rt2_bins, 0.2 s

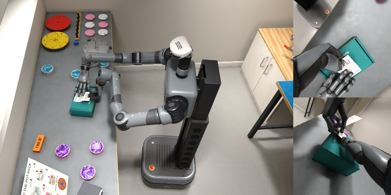R 670 -157 896, 3 24 -97, 14 96 25, 26, tips 58 103 74, 33 142 98, 6 150 105, -22 144 97. L 624 -55 958, 87 2 -50, 50 -10 86, 0, tips 22 -56 116, 25 -67 125, 6 -65 125, -13 -40 67. Base. Camera 263 1069 2408, -2 -62 -79, -100 -4 5

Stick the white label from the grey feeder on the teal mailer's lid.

0 128 128 117 128 128 128 186 128 128 128 128 128 128 128 128 128 128 128 128 130 128 128 128 128 128 254 128 128 128 128 128 128 128 128 128 128 128 128 128 128 128
